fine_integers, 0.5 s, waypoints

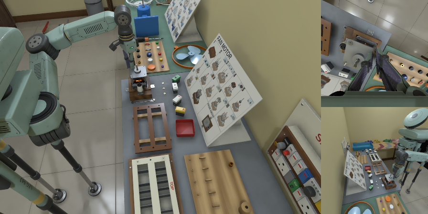R 518 381 132, 0 0 -100, -39 92 0, 7. Base. Camera 571 -477 770, 6 66 -75, 99 -14 -4
51838,38073,13182,-6300,30769,0,710,0,0,0

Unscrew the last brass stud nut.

51391,38401,13189,-19395,24694,16,482,-22,57,-1
